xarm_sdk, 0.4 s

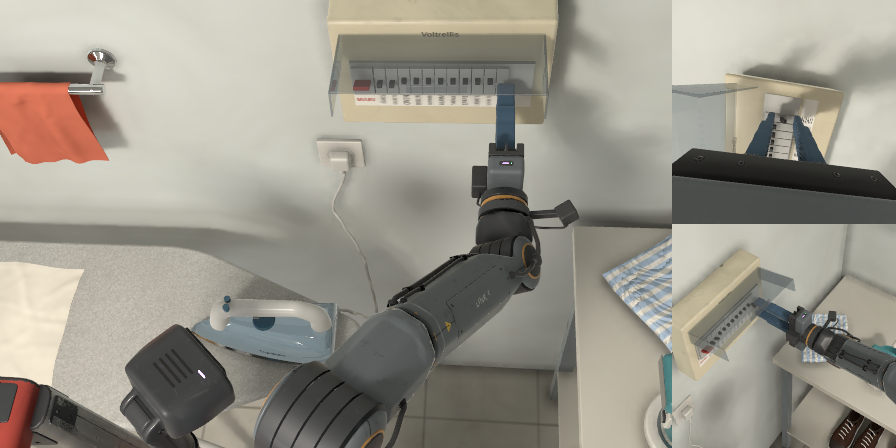R 295 736 1365, 0 100 0, 1 0 -100, 35. Camera 247 -99 2463, -14 49 -86, 99 10 -11
arm.set_servo_cartesian([294.7, 735.6, 1365.3, -90.2, -0.4, -0.2])
arm.set_gripper_position(230)

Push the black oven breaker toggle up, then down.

arm.set_servo_cartesian([294.6, 747.9, 1374.1, -90.2, -0.4, -0.3])
arm.set_gripper_position(162)
